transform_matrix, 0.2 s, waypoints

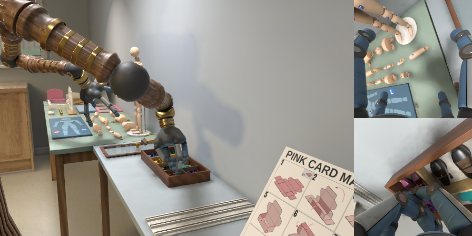R 640 -172 35, 6 -40 -91, 99 13 0, 0, tips 0 35 113, -10 -1 159, 0 -8 137, -20 0 179. L 447 467 180, 52 35 -78, 45 -89 -10, 195, tips 0 110 179, 110 0 179, 0 -110 179, -110 0 179. Base. Camera 278 -1301 500, 30 93 -21, 95 -31 0
right matrix: -0.120 0.991 0.056 0.640 0.906 0.132 -0.403 -0.172 -0.407 0.003 -0.914 0.035; gripper: 0.000; thumb: 0.000 0.035 0.113; index: -0.010 -0.001 0.159; middle: 0.000 -0.008 0.137; ring: -0.020 0.000 0.179
left matrix: 0.727 0.451 0.517 0.447 0.300 -0.887 0.351 0.467 0.617 -0.100 -0.780 0.180; gripper: 0.195; thumb: 0.000 0.110 0.179; index: 0.110 0.000 0.179; middle: 0.000 -0.110 0.179; ring: -0.110 0.000 0.179
base: 0.000 0.000 0.000

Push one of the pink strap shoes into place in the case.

right matrix: -0.120 0.991 0.056 0.640 0.906 0.133 -0.401 -0.170 -0.405 0.003 -0.914 0.035; thumb: 0.000 0.034 0.120; index: -0.022 0.000 0.146; middle: 0.000 -0.016 0.128; ring: -0.016 0.001 0.178
left matrix: 0.727 0.451 0.518 0.447 0.300 -0.887 0.352 0.467 0.618 -0.101 -0.780 0.180
